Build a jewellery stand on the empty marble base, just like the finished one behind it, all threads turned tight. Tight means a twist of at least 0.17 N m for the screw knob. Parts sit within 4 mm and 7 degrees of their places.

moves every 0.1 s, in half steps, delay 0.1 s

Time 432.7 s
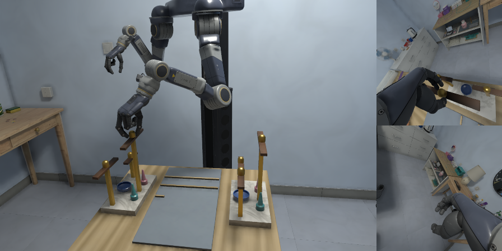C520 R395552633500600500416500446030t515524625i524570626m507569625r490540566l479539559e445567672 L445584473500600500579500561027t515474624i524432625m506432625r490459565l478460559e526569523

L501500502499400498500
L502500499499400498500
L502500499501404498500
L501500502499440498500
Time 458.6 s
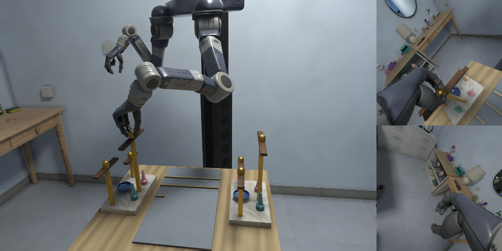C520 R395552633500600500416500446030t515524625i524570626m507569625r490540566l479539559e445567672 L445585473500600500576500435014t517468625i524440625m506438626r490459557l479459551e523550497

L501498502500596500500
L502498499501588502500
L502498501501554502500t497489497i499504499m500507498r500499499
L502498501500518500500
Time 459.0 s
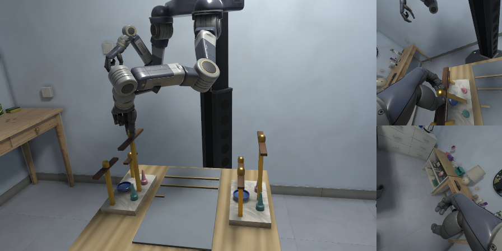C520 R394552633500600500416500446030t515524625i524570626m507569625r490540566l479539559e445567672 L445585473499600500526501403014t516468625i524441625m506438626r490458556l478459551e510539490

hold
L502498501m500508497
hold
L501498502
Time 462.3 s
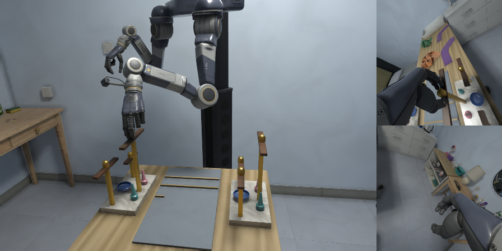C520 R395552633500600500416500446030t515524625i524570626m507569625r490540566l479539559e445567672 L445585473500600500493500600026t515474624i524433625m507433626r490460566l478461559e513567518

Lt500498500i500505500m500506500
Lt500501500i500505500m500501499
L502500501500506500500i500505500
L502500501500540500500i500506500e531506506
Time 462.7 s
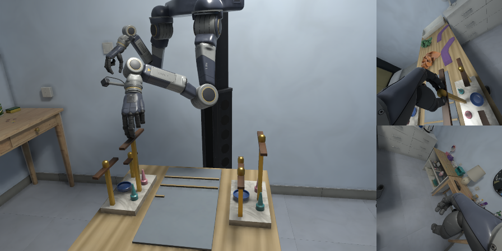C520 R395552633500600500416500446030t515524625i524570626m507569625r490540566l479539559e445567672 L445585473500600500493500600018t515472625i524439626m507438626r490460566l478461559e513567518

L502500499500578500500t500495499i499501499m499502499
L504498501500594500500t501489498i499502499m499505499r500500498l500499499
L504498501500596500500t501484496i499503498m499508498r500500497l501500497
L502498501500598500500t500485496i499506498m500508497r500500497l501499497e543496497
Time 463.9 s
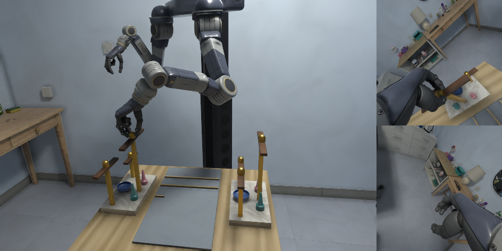C520 R395552633500600500416500446030t515524625i524570626m507569625r490540566l479539559e445567672 L446585473500600500594500467013t516470624i524444625m506439625r491460558l479460553e529556504

L501496502500598500500i499504499r499499499l500499498
L501496502500596500500
L501496502500590500500
L501496502500556500500t498485496r500498499
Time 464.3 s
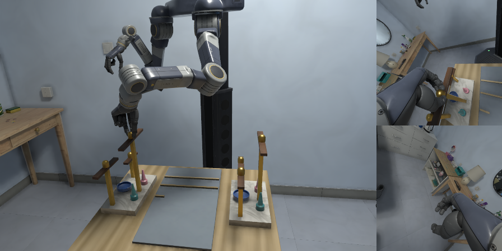C520 R395552633500600500416500446030t515524625i524570626m507569625r490540566l479539559e445567672 L445585473500600500547500412013t516470624i524444625m506439625r490459557l478459551e516543491

L502496501500518500500
hold
hold
hold
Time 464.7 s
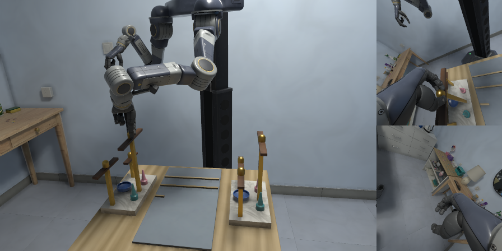C520 R395552633500600500416500446030t515524625i524570626m507569625r490540566l479539559e445567672 L445585473500600500524500403013t515470624i524444625m506439625r490457556l478458551e510538489

hold
Lt499491498i499502500m500506498
Lt500499500i500501500m500501500
Lt500501500i500499500m500499500
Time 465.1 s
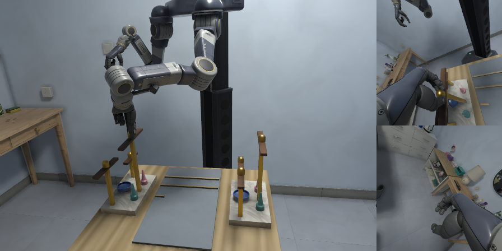C520 R395552633500600500416500446030t515524625i524570626m507569625r490540566l479539559e445567672 L445585473500600500524500403014t515470625i524443625m506439625r490457556l478458551e510538489

L502498501500494500500t500502500i500497500m500497500
L502500501500458500500t500503500i500496500m500496500e536522509
L503500503500422500500t500505500i500491500m500494500r500501501l500501501
L503498503500406500500t500503500i500492500m500496500r500501502
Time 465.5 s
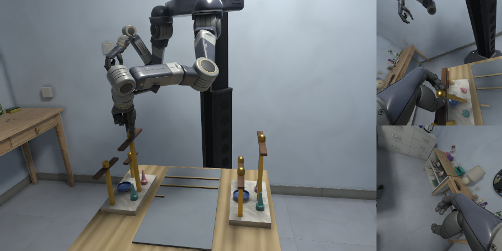C520 R394552633500600500416500446030t515524625i524570626m507569625r490540566l479539559e445567672 L445585473500600500537500407020t515473625i524441625m507435626r490457556l478458551e513540490

L502498501500402500500t500501499i500494500r500502506l500501504e568560550
L502498501501402502500r500501504
L501500504500402500500r500503504l501501506
L499498502500402500500i500499500r500502503
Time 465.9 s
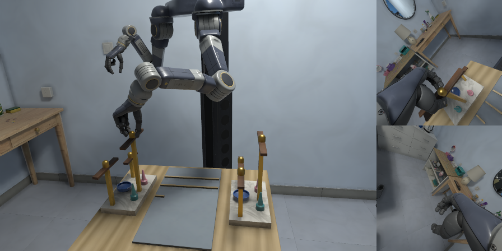C520 R395552633500600500416500446030t515524625i524570626m507569625r490540566l479539559e445567672 L446585473500600500590500456028t515475624i524433625m507431626r490459561l478460554e528554501

L499498502500404500500r500501503l501501504
L501498504500404500500
L502500501500402500500r500499502
L502500501499402498500e478524539
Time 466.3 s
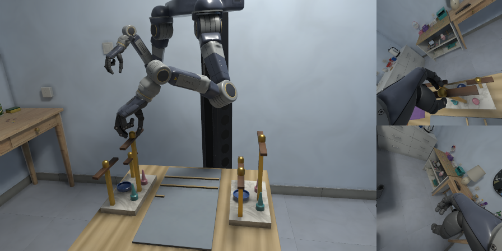C520 R395552633500600500416500446030t515524625i524570626m507569625r490540566l479539559e445567672 L445585473500600500596500529029t515475624i524432625m507431626r490461564l479461559e531565516

L501500502499402498500
L501500502499402498500
L502500501499402498500r500500501
L502502499499402498500e443484468
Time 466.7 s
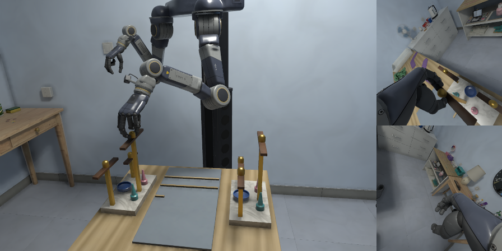C520 R395552633500600500416500446030t515524625i524570626m507569625r490540566l479539559e445567672 L445584473500600500550500587029t515475624i524432625m507431626r490460565l479461560e524569522

L502500499499408498500
L500498500499444498500
L501498502500480500500
hold
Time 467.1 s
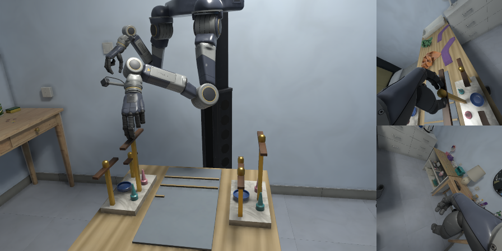C520 R394552633500600500416500446030t515524625i524570626m507569625r490540566l479539559e445567672 L445585473500600500490500599029t515475624i524432625m507431626r490460566l479461560e512566517

hold
hold
hold
hold
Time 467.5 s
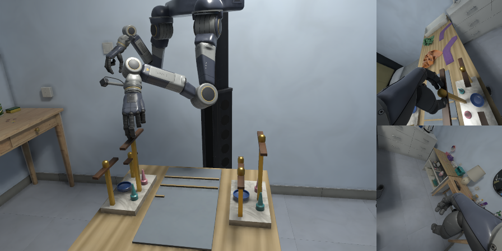C520 R395552633500600500416500446030t515524625i524570626m507569625r490540566l479539559e445567672 L445584473500600500489500599029t515475624i524432625m507431626r490460566l479461560e512566517

Lt500497500i500504500m500506499
L502500501
Lt500497500i500505500m500506499
Lt499497500i500505500m500505500
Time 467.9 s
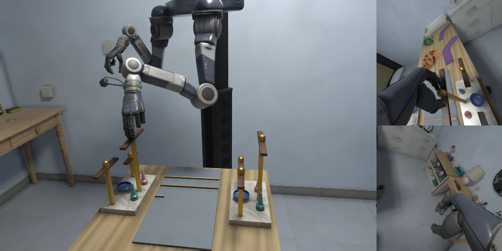C520 R395552633500600500416500446030t515524625i524570626m507569625r490540566l479539559e445567672 L445585473500600500489500599023t516473624i524435625m507436625r490460566l479461560e512566517

Li500505500m500504500
L502500501500508500500t500502500i500505500m500499500
L502500501500542500500i500505500
L502500501500580500500t500499500i500501500m500501500
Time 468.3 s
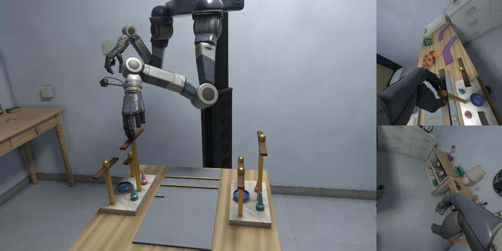C520 R395552633500600500416500446030t515524625i524570626m507569625r490540566l479539559e445567672 L445585473500600500491500600019t515473624i524440625m507439625r490460566l479461560e513566517

L504500501500596500500t500493499i499502499m500504499r500500499e560512523
L504498501500598500500t501488497i499503498m499507498r500500497l500500498
L502498499500600500500t501485496i499505498m499507497l501500497
L500498500501600502500t500487497i499505498r500500497
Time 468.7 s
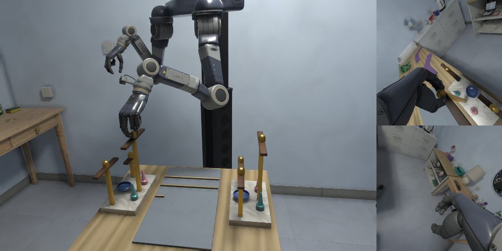C520 R395552633500600500416500446030t515524625i524570626m507569625r490540566l479539559e445567672 L446585473501600500555499583016t516471624i524442625m506439625r490460565l479461559e525569522

L500498500501598502500i499506498m500508497r500500497l501499497e534474457
L502498499501598502500t499488497r500500497
L504498499501600502500r500500497l500500498
L504498501501600502500r500500497l500500498
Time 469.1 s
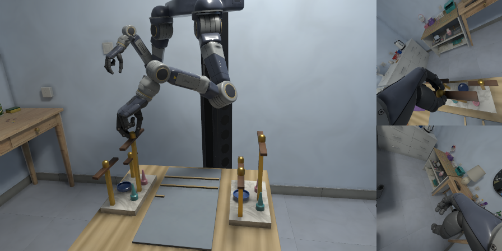C520 R395552633500600500416500446030t515524625i524570626m507569625r490540566l479539559e445567672 L445585473501600500597499523014t517470624i524443625m506439625r490460561l479460555e532564514

L502498501502600499500
L500496500502600499500t498487497i499504499r500499498l500499498
L500496500501598502500
L501498502501598502500
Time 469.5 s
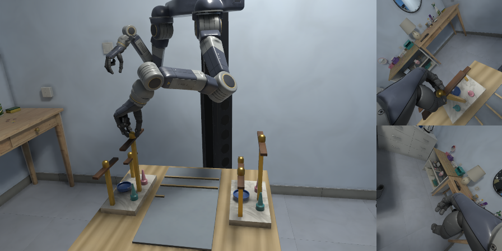C520 R395552633500600500416500446030t515524625i524570626m507569625r490540566l479539559e445567672 L446585473500600500581500441014t516470624i524443625m506439625r491460558l479460553e524549496

L501498502500600500500t498490497m500507497r499499499l500499499
L501496502500592500500t498491497i499503499m500506497e424434465
L501496502500556500500t498492497l500499499
Lr500499499
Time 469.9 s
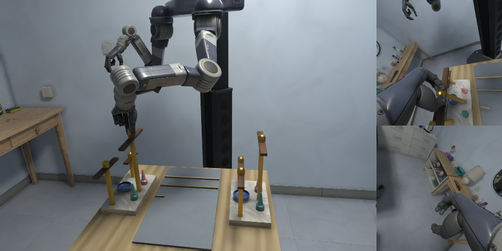C520 R395552633500600500416500446030t515524625i524570626m507569625r490540566l479539559e445567672 L445585473500600501529501404015t516471624i523443625m506439626r490459557l478459552e511538489

L505498503498502501500i500502499
hold
L502498501500500500500
hold
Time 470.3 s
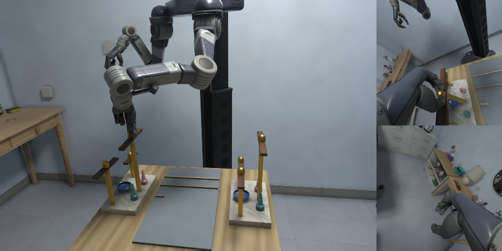C520 R395552633500600500416500446030t515524625i524570626m507569625r490540566l479539559e445567672 L446585473500600500521500402015t515471624i523443625m506439625r490458556l478458551e510537488

hold
hold
Lt498490498r500499499
hold
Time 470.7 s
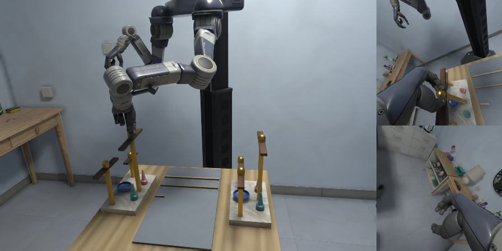C520 R395552633500600500416500446030t515524625i524570626m507569625r490540566l479539559e445567672 L445585473500600500521500402015t515471624i524443625m506439625r490458556l478458551e509537488

Lt499495499i500501500m500503499
Lt501500500i500501500m500501500r500501500
Lt501502500i500499500m500499500
Lt500503500i500497500m500498500
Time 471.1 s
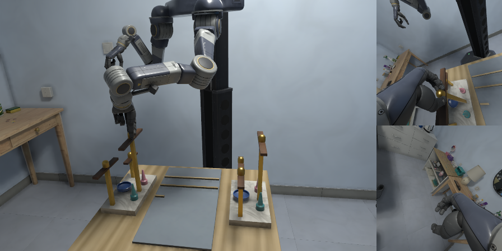C520 R395552633500600500416500446030t515524625i524570626m507569625r490540566l479539559e445567672 L445585473500600500521500402016t515471624i524443625m506438626r490458556l478458551e509537488

L502498501500476500500t500504500i500495500m500496500
L502498501500432500500m500496500
L502500501498402501500t500501500i500493500m500496500r500501504l500501503
L505498503498394501500t500499500e580564548
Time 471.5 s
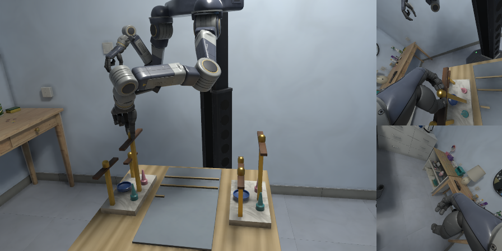C520 R394552633501600500416501446030t515524625i524570626m507569625r490540566l479539559e445567672 L445585473500600500544500410024t515476624i524438625m506434626r490458556l478458551e515541490

L503496503500394500500r500501507l500502506
L501498502501394502500i500498501
L499500502501394502500r500500504l500500503
L499498502500394500500i500499500l501500502
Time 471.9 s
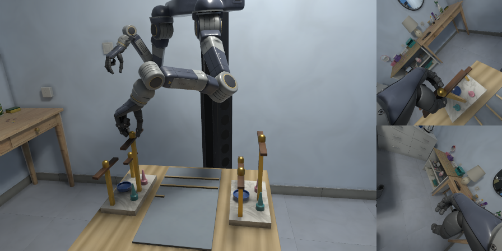C520 R395552633500600500416500446030t515524625i524570626m507569625r490540566l479539559e445567672 L446585473500600500596500471027t515475624i524433625m506432626r490460563l478461557e530556503

L499498502500394500500r500500502
L501498502500392500500e486536554
L501500504500392500500l500500501
L502500501499394498500
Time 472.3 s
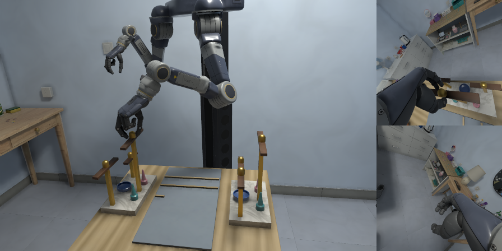C520 R395552633500600500416500446030t515524625i524570626m507569625r490540566l479539559e445567672 L445585473500600500586500550028t515475624i524432625m506432626r490460565l479461559e531566518

L502500501499394498500
L500500500499392498500e439488473
L501502502501392498500
L502500499499392498500
